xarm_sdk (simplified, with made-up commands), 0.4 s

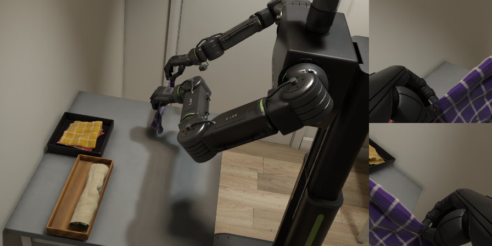R 449 -367 132, 25 5 -97, 97 -5 25, 0, tips 14 39 102, 18 49 105, 3 46 104, -11 44 102, -23 45 92. L 456 -192 134, 20 -27 -94, -95 18 -25, 0, tips 13 -37 102, 18 -48 104, 3 -48 104, -11 -45 102, -23 -47 92. Base. Camera 286 1093 1111, 5 -78 -63, -98 -15 11
right.set_servo_cartesian([449.0, -367.5, 132.4, 165.5, -3.7, 88.1])
right.set_gripper_position(0)
right.move_thumb(14.0, 38.7, 102.0)
right.move_index(17.9, 48.8, 104.8)
right.move_middle(3.3, 45.7, 103.6)
right.move_ring(-10.5, 43.7, 101.8)
right.move_little(-23.3, 45.4, 92.1)
left.set_servo_cartesian([456.0, -192.0, 133.9, -165.0, -12.5, -103.8])
left.set_gripper_position(0)
left.move_thumb(13.4, -36.7, 102.2)
left.move_index(17.8, -48.3, 104.2)
left.move_middle(3.1, -47.9, 104.0)
left.move_ring(-10.6, -45.2, 102.3)
left.move_little(-22.6, -46.9, 91.9)
base.move(0.0, 0.0, 0.0)

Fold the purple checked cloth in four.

right.set_servo_cartesian([430.1, -366.9, 114.8, 166.8, -3.8, 88.0])
right.move_thumb(14.8, 51.4, 96.0)
right.move_index(16.8, 39.1, 101.4)
right.move_middle(3.5, 43.7, 102.6)
right.move_ring(-10.5, 43.6, 101.8)
right.move_little(-23.2, 45.3, 92.1)
left.set_servo_cartesian([437.6, -192.7, 116.7, -166.4, -12.7, -103.5])
left.move_thumb(14.4, -49.8, 96.1)
left.move_index(16.8, -40.7, 101.8)
left.move_middle(3.4, -44.4, 102.6)
left.move_ring(-10.6, -45.1, 102.3)
left.move_little(-22.7, -46.8, 91.9)
